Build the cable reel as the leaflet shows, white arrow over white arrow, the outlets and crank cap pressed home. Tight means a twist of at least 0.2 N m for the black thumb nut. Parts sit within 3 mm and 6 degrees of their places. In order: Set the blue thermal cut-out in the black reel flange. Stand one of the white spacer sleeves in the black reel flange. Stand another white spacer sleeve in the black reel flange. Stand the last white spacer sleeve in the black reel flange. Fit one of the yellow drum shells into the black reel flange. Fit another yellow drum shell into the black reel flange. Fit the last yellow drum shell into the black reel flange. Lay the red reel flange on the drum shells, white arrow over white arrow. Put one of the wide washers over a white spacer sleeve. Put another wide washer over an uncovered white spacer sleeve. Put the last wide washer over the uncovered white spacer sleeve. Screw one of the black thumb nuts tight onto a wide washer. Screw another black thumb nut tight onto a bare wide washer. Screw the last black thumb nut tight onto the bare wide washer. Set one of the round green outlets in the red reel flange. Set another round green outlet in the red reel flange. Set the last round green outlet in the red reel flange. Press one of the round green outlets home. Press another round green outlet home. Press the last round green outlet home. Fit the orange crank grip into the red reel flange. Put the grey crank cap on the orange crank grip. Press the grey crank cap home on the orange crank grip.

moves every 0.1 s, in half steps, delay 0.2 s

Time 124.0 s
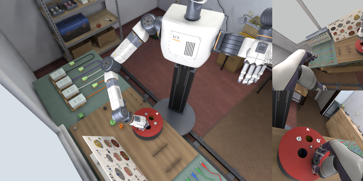C554 R491767372500600500600500504022t515529624i524567625m506566625r490540566l479539560e449702444 L608652380500600500545500589096t515512623i521394624m504394625r487393622l472396602e686651386

R499500502498604499500t504526490i498487496m499487495
R502500501498602499500t504524491r500500497l501501497e501536579
R503498499497598501500t505525491i498485496m500487495r500500497e539574577
R501498498499600502500t503517495i499491498m500492497r500500499l500500499e567594569
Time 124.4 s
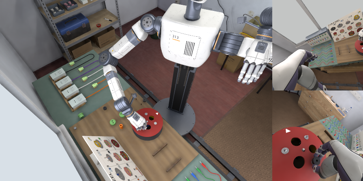C554 R491767373500600501578501438017t514532623i523565625m506563625r490540563l479539557e444704459 L608652380500600500545500589096t515512623i521394624m504394625r487393622l472396602e686651387

R500498500499606502500t501505499i500499500m500499500r500500501l500499501
R498498499497600501500t500499500i500503500m500502500r500500502
R498498499497564501500t500497500i500504500m500504500l500500501
R499498497499518502500t501497500i500504500m500504500
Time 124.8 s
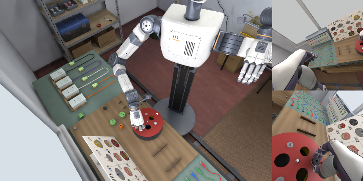C554 R491767373500600501517501401019t513530624i524565626m506564625r490540562l479539556e455720472 L608652380500600500545500589096t515512623i521394624m504394625r487393622l472396602e686651386

R499500497500460500500
R498502499500416500500
R496500500500398500500e441438467
R498498499500398500500t500498500m500501500r500500502l500500502
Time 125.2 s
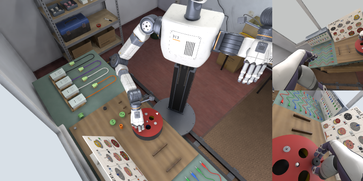C554 R491767373500600501519501402027t514527624i524570626m506568625r490540563l479539557e458723473 L608652380500600500545500589096t515512623i521394624m504394625r487393622l472396602e686651386

R501498498498400499500t501498500
R501498498499400497500t501498500m500501500r500500502
R501498498501394498500t501504501i500494500m500495500r500500502l501500502
R501498498501388498500
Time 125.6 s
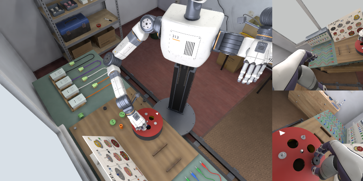C554 R491768373499600500580501440029t514525624i524570626m506569625r490540565l478539558e449712464 L608652380500600500545500589096t515512623i521394624m504394625r487393622l472396602e686651387

R501498498501410498500t500505500i500494500m500495500l500500501
R500498500501452498500t500506500i500499500m500500499
R499500502500508500500t500511497i499494498m500496498r500501499l500500499
R499500502499566502500t501521493i498488496m500491496r500500497l501500497e476508556
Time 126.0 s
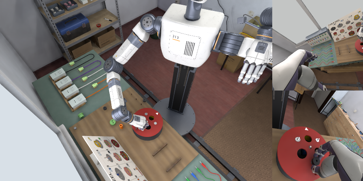C554 R491767372500600500600500504021t515528625i524565626m506564626r490540566l479539560e452708447 L608652380500600500545500589096t515512623i521394624m504394625r487393622l472396602e686651387

R501500503500602500500t503528488i498484494m500486494
R501500503498614499500t504524490i498486495m499489495r500500497l501500497e483520594
R503498499498610499500t505526490i497485495m499487495r500500497l501500497e518550590
R503498499498608499500t506526490r500500497e557578582
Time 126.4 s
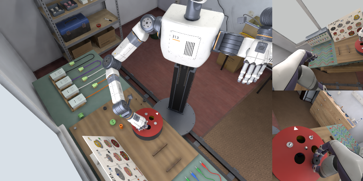C554 R491767373499600500590501456017t513532624i524564625m507564625r490540564l479539557e449709456 L608652380500600500545500589096t515512623i521394624m504394625r487393622l472396602e686651386

R503498499500612500500t503515496i499492498m500493498r500500499l500500499e574582566
R500498500499614502500t500502499i501499500m501500500r500500502l500500501
R501498498499596502500t499499500i501502500m500503500r500500502
R499498497499554502500t500497500i500504500m500505500l500500502
